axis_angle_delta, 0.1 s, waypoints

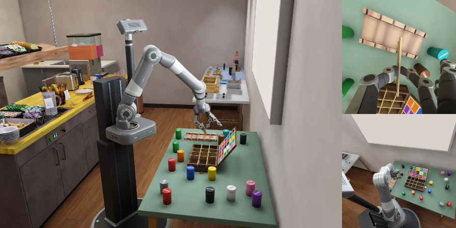R 351 429 118, 10 9 -99, 68 72 13, 0, tips 0 -12 175, 30 110 169, 0 9 178, -30 111 168. Base. Camera 1449 -1094 864, -64 69 -33, 74 67 -3

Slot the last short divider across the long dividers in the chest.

position: 3.4 -4.9 0.0; rotation: -0.08 -0.03 1.00 12.6; thumb: 0.0 2.0 -1.0; index: 0.0 -0.3 0.2; middle: 0.0 -3.3 -1.9; ring: 0.0 -0.7 0.4
base: 0.0 0.0 0.0
